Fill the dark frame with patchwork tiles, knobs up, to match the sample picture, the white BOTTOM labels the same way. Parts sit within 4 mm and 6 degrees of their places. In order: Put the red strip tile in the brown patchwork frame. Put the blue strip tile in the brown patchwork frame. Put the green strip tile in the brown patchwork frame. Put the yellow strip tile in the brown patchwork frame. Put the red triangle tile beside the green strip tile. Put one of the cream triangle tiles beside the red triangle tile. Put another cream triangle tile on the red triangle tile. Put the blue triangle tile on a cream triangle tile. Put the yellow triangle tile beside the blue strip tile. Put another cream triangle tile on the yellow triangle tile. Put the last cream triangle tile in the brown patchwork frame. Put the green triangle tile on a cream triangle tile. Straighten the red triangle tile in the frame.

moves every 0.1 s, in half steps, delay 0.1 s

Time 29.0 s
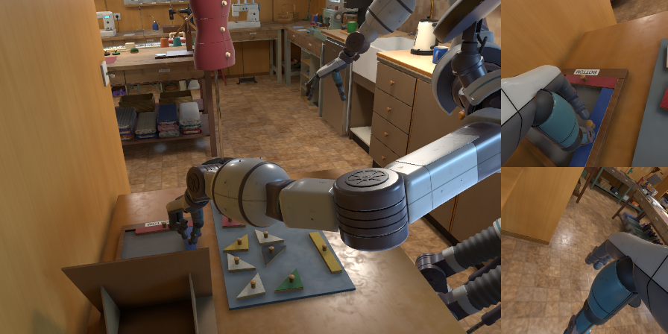C527 R578634682501600500403501524119t521486652i530630654m506630655e680500650 L450675494500600500583500445009t521463653i524424655m508445589e550598399

L549446531499520498500t500501500m500500503
L580460552500532500500e509482487
L601482564500542500500m500500502e511492486
L611494570502548499500e505498493
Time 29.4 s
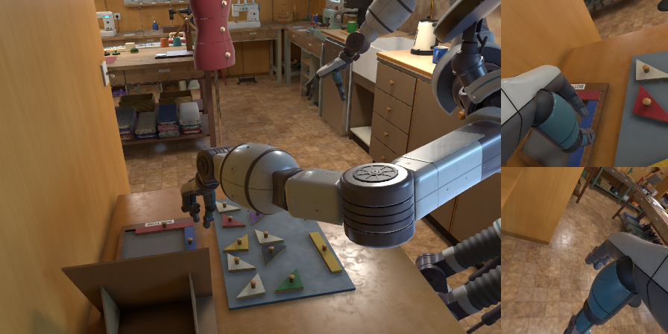C527 R579634682501600500403501524119t521486652i530630654m506630655e680500650 L464667503499600500570500429012t521465653i524420655m508445592e552595396

L611498570501550497500e503502496
L612500572501550497500e497506504
L612502572501548497500e492508511
L612500572501548497500e489508514
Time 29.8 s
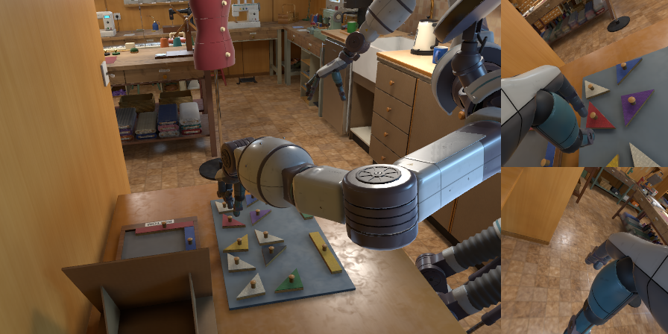C527 R578634682501600500403501524119t521486652i530630654m506630655e680500650 L484667516499600500546500411012t521465653i524419655m508445592e552595396

L612500572501548497500e483508524
L612498572501550497500e480510528
L612502572501550497500e474508538
L612502572501550497500
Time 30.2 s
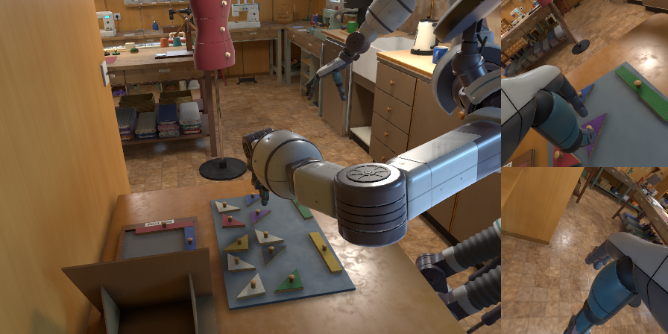C527 R578634682501600500403501524119t521486652i530630654m506630655e680500650 L510666532500600500509500400012t521465653i524419655m508445592e548597401

L609502571501548497500
L598508563501542497500
L580514552501534497500e474512547
L554524536499520498500
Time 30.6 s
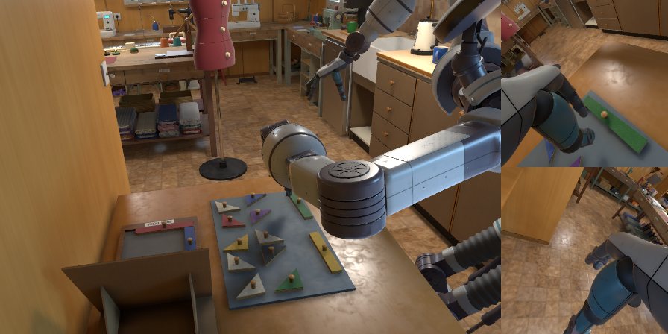C527 R578634682501600500403501524119t521486652i530630654m506630655e680500650 L530668545500600500479500402012t521465653i524419655m508445592e542600411

L532528520500508500500
L515522508
L505510502
hold
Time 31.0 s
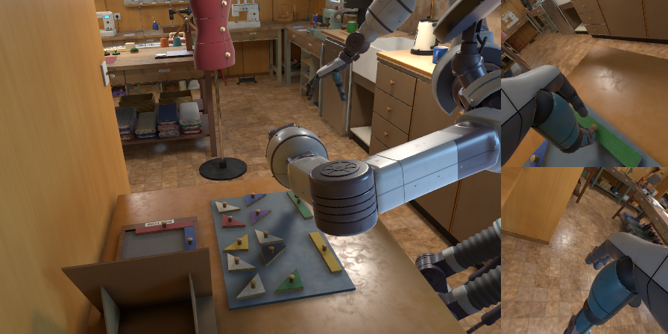C527 R578634682501600500403501524119t521486652i530630654m506630655e680500650 L534672548500600500475500403012t521465653i524419655m508445592e541601414

L500500500
hold
L498508501
L498518501
L501528502
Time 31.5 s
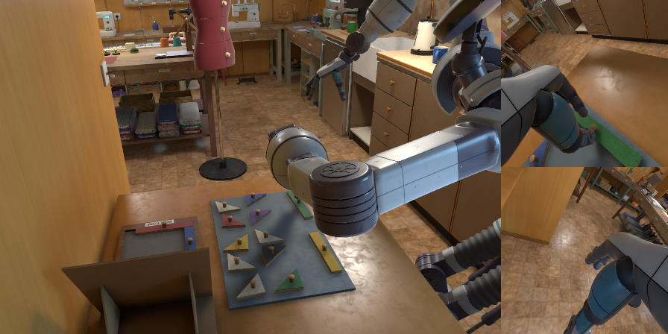C527 R578634682501600500403501524119t521486652i530630654m506630655e680500650 L534674548500600500475500403012t521465653i524419655m508445592e541602414

L501532502
L500528500
L498518501
L498508501
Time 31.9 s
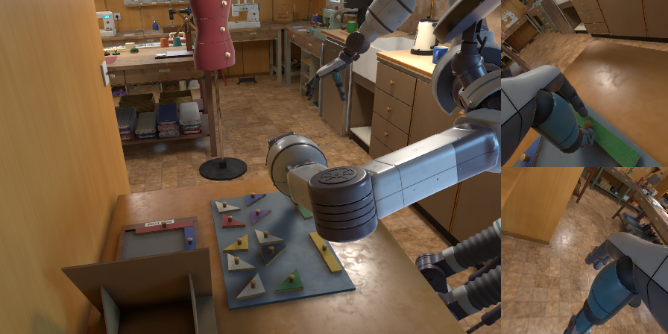C527 R578634682501600500403501524119t521486652i530630654m506630655e680500650 L534679548500600500475500403012t521465653i524419655m508445592e541605414

L500504500
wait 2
Li500501500
Lt500496500i500505500
hold
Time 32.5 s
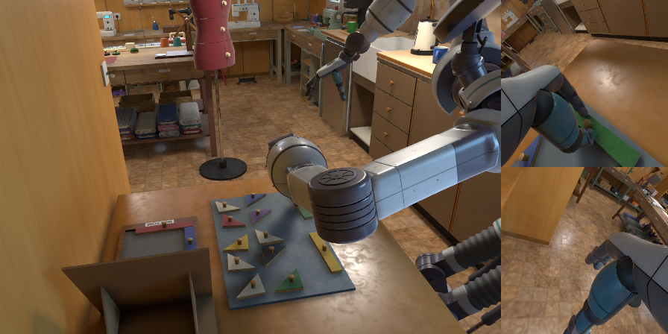C527 R578634682501600500403501524119t521486652i530630654m506630655e680500650 L534680548500600500475500403010t521464653i524421655m508445592e541606414

Li500505500
Lt500497500i501505500
Lt500497500i501505500
Lt500497500i501505500
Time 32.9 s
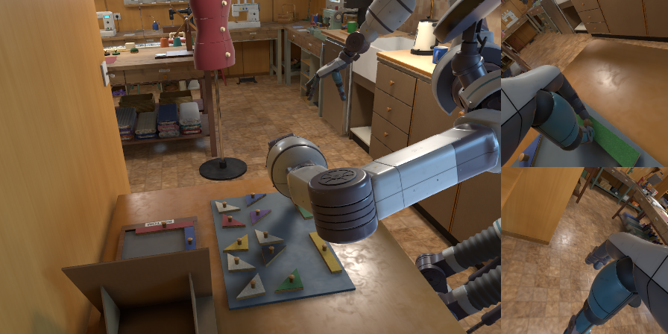C527 R578634682501600500403501524119t521486652i530630654m506630655e680500650 L534680548500600500475500403004t521460653i524426655m508445592e541606414

Lt500499500i500502499
Li500502499m500500498
Lm500500497
Lt500497499i500503499
Lm500501498
hold
L500496500
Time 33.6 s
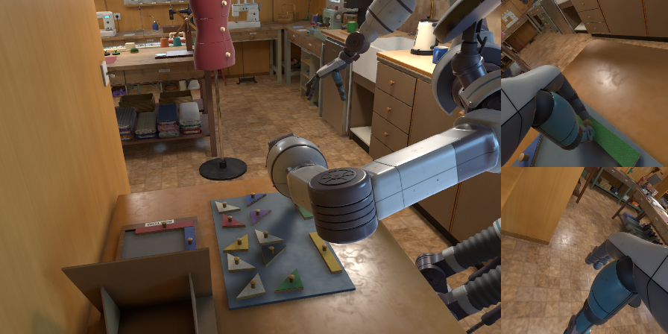C527 R578634682501600500403501524119t521486652i530630654m506630655e680500650 L534680548500600500475500403002t521460653i524428655m508446589e541606414

L500480500
L497460499e499478498
L486438489500496500500e503462487
L468428476499490498500
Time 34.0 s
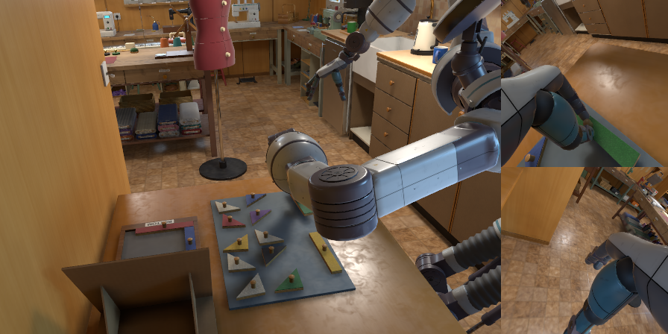C527 R578634682501600500403501524119t521486652i530630654m506630655e680500650 L533674548500600500476500403002t521460653i524428655m508446589e541604414

L439442454499478498500
L413464438499466498500
L398484426500458500500e532482448
L395496425500456500500e534484447
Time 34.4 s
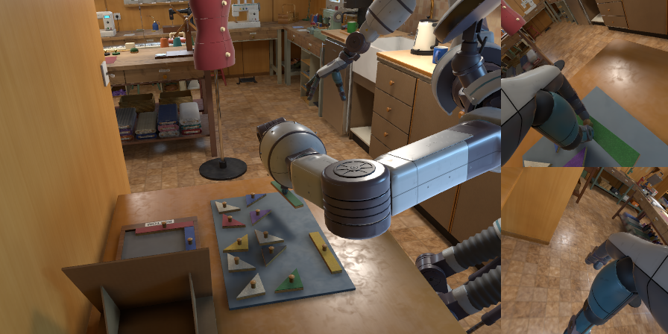C527 R579634682500600500403500524119t521486652i530630654m506630655e680500650 L520664538501600500494500400002t521460653i524428655m508446589e545598406

L395500425498456501500e530488456
L396502427498456501500e525492465
L395502425498458501500e521494471
L395500425499458503500e519490475
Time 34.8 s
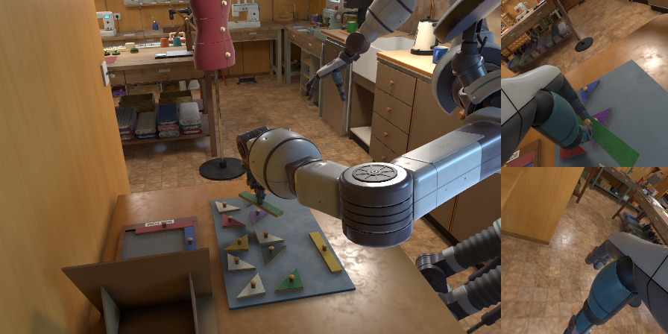C527 R579634682500600500403501524119t521486652i530630654m506630655e680500650 L498664522502600500525500403002t521460653i524428655m508446589e551595397

L395502425499456503500
L395502425499456503500
L394500426499456503500
L395502425498456501500e500494500
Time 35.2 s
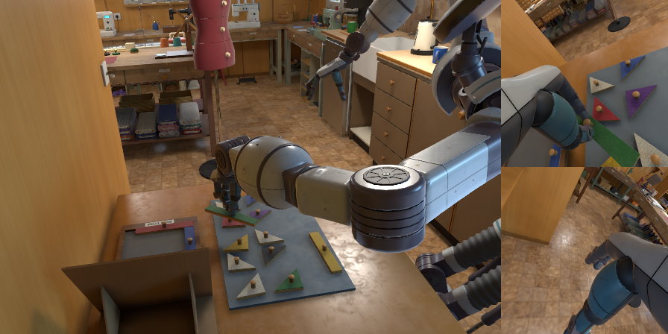C527 R578634682500600500403500524119t521486652i530630654m506630655e680500650 L474663504501600501557500418002t521460653i524428655m508446589e554594393

L395502425498456501500e497492504
L394500428499458503500e495492507
L394502428499458503500e487496515
L396502427497456504500
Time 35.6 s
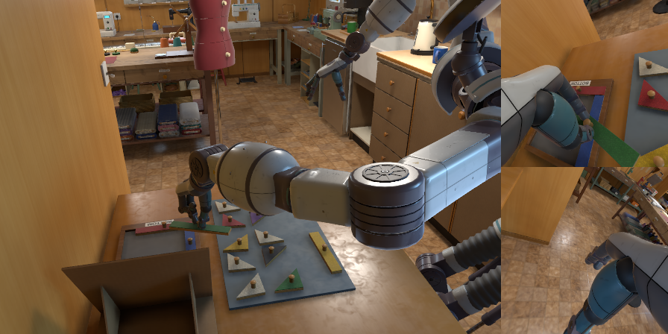C527 R578634682501600500403501524119t521486652i530630654m506630655e680500650 L455664491502600501576499436002t521460653i524428655m508446589e554593393

L396506427496456502500
L400510429496458502500
L415526442499466503500e476508532
L436542456499476503500e480512528
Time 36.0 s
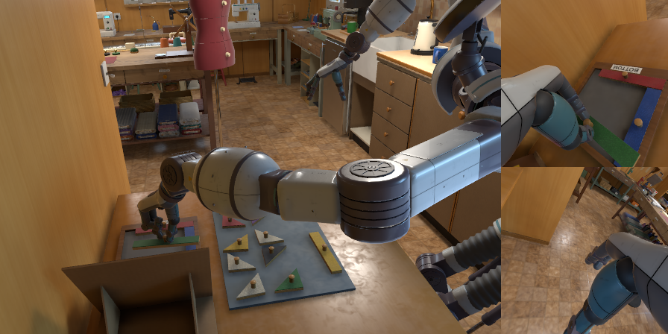C527 R578634682501600500403501524119t521486652i530630654m506630655e680500650 L432666474502600501593499464002t521460653i524428655m508446589e549594400

L463550476e486516521
L484546490497496504500
L496524500
L500510500
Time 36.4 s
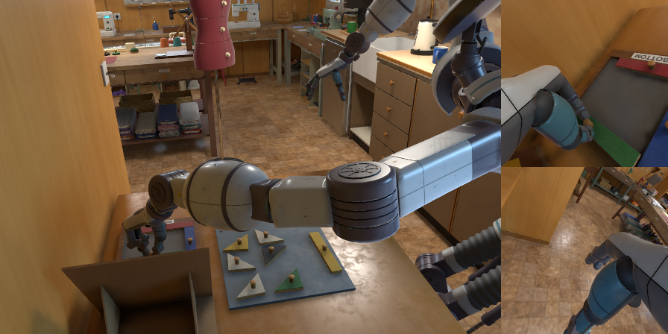C527 R578634682501600500403501524119t521486652i530630654m506630655e680500650 L427674471501600500595499469002t521460653i524428655m508446589e547597403

hold
hold
hold
L500504500500498500500
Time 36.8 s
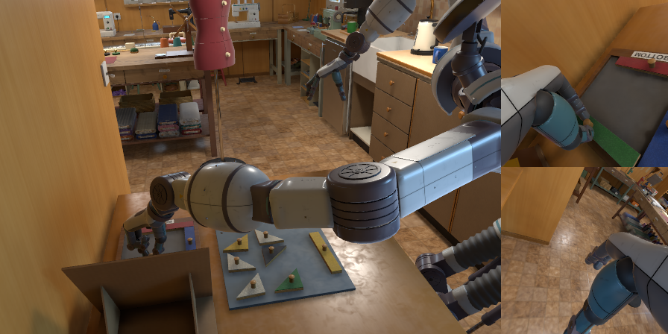C527 R578634682501600500403501524119t521486652i530630654m506630655e680500650 L427674470500600500595500469002t521460653i524428655m508446589e547597403

L500506500499496498500
L500508500
L500508500
L502510499
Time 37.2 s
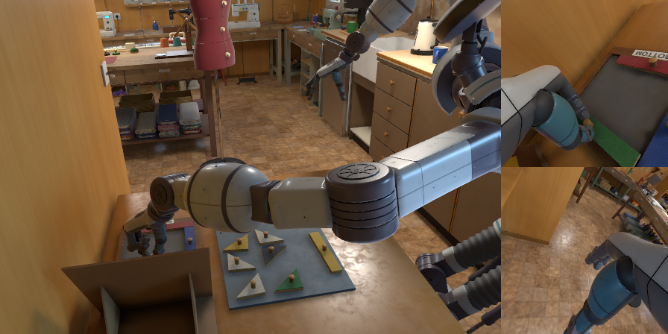C527 R578634682501600500403501524119t521486652i530630654m506630655e680500650 L427676470501600500596499470002t521460653i524428655m508446589e547598403

L500510500
L501510497
L501508497
L501508497
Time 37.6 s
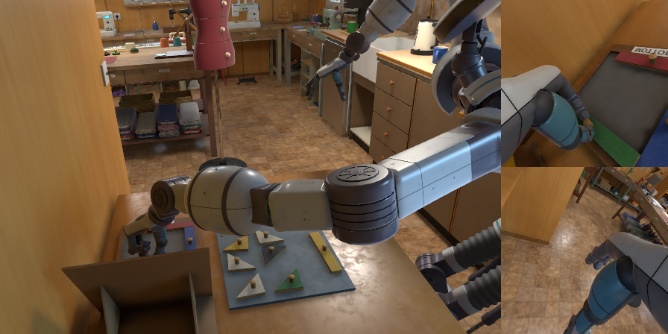C527 R578634682501600500403501524119t521486652i530630654m506630655e680500650 L428678470501600500595499470002t521460653i524428655m508446589e547598404

L499506498
L499506498
L500506500
L500508500
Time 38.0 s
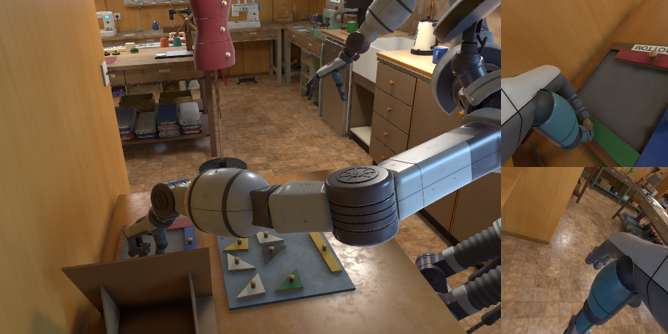C527 R578634682501600500403501524119t521486652i530630654m506630655e680500650 L427679470501600500595499470002t521460653i524428655m508446589e547599403

L500500500
hold
L500498500
hold
